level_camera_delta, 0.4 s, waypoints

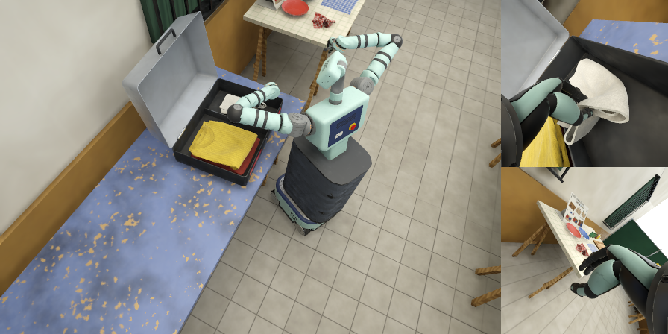R 525 1268 1595, 0 97 25, 0 -25 97, 26, tips 13 20 104, 18 58 105, 4 59 105. L 87 1433 1271, 5 100 -3, 90 -6 -44, 2, tips 11 -35 102, 17 -49 105, 8 -51 106. Base. Camera 1536, 3 86 51, 100 -4 0

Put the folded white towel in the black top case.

R500500500 L511531496500496499498t507470482i499524487m496517491 B500500500
